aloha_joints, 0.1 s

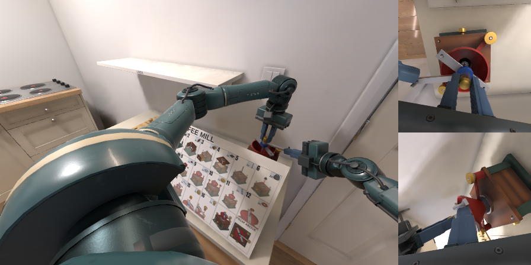R joints 78 -5 -90 51 -61 25 -131, 581 236 188, 25 87 -43, -17 -40 -90, 0. L joints 88 45 -80 70 -94 97 -151, 561 324 205, 0 0 -100, -8 100 0, 19. Torso joints 408. Base. Head 57 34. Camera 77 74 554, 45 69 -56, 84 -54 0
[1.533, 0.781, -1.402, 1.226, -1.640, 1.696, -2.627, 0.17, 1.358, -0.088, -1.575, 0.894, -1.070, 0.433, -2.284, 0.00, 0.408, 0.000, 0.000, 0.000, 0.998, 0.599]

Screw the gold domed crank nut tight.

[1.533, 0.778, -1.404, 1.223, -1.640, 1.695, -2.871, 0.27, 1.359, -0.087, -1.576, 0.895, -1.070, 0.433, -2.283, 0.00, 0.408, 0.000, 0.000, 0.000, 0.998, 0.599]
